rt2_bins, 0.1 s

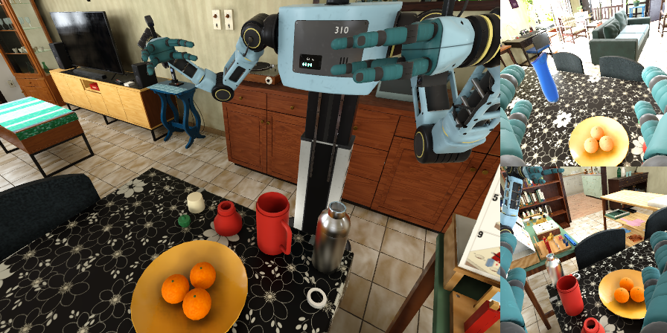R 350 -377 537, 51 85 -7, 84 -52 -14, 112, tips 19 -66 131, 19 66 131, -19 66 131, -19 -66 131. L 517 125 600, 43 -90 -9, -89 -41 -18, 101, tips 19 58 132, 19 -59 132, -19 -59 132, -19 59 132. Base. Camera 895 178 677, -71 -41 -57, -47 88 -4

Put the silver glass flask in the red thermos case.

0 122 139 111 125 128 126 0 128 128 128 128 128 128 128 128 128 128 128 128 120 130 109 135 134 132 66 128 125 128 128 131 128 128 131 128 128 125 128 128 128 128
